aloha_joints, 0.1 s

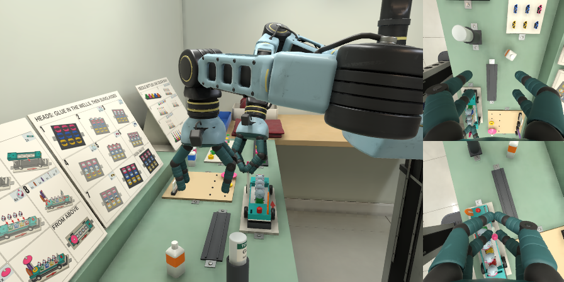R joints 118 23 -120 120 -83 38 -74, 380 44 152, 11 42 -90, 97 -24 1, 0, tips 18 -5 130, 19 8 130, -19 11 132, -19 -8 131. L joints 104 61 -98 109 -82 92 48, 453 259 202, 0 0 -100, 100 2 0, 69, tips 19 43 131, 19 -43 131, -19 -43 131, -19 43 131. Torso joints 667. Base. Camera 345 814 450, 16 -95 -28, -99 -16 -1
[1.807, 1.067, -1.702, 1.898, -1.439, 1.605, 0.845, 0.62, 0.019, 0.043, 0.131, 0.019, -0.043, 0.131, -0.019, -0.043, 0.131, -0.019, 0.043, 0.131, 2.056, 0.399, -2.093, 2.092, -1.450, 0.659, -1.292, 0.00, 0.018, -0.005, 0.130, 0.019, 0.008, 0.130, -0.019, 0.011, 0.132, -0.019, -0.008, 0.131, 0.667, 0.000, 0.000, 0.000]

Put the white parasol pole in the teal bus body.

[1.808, 1.066, -1.701, 1.897, -1.437, 1.605, 0.845, 0.62, 0.019, 0.043, 0.131, 0.019, -0.042, 0.131, -0.019, -0.043, 0.131, -0.019, 0.043, 0.131, 2.068, 0.274, -2.083, 2.109, -1.535, 0.618, -1.099, 0.00, 0.018, -0.004, 0.130, 0.019, 0.004, 0.129, -0.019, 0.004, 0.129, -0.019, -0.002, 0.129, 0.667, 0.000, 0.000, 0.000]
